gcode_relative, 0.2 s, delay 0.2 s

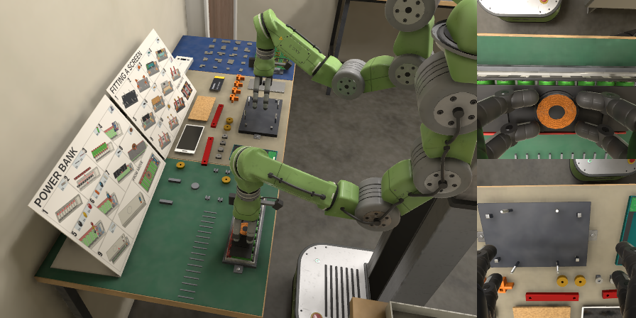R 446 -335 138, 0 0 -100, 0 100 0, 126, tips 18 -74 147, 18 74 147, -18 74 147, -18 -74 147. L 428 174 27, 0 3 -100, 2 100 3, 35, tips 18 26 130, 18 -25 131, -18 -25 130, -18 28 132. Base. Camera 359 792 899, 11 -71 -69, -99 -16 1

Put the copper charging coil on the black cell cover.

T2 G91 G1 X6.4 Y0.1 Z1.5 A-0.8 B0.2 C0.0 S25.2
T2 M100 (thumb) 0.0 -2.5 0.5
T2 M100 (index) 0.0 3.6 0.2
T2 M100 (middle) 0.0 9.1 0.2
T2 M100 (ring) 0.0 -5.7 -0.5
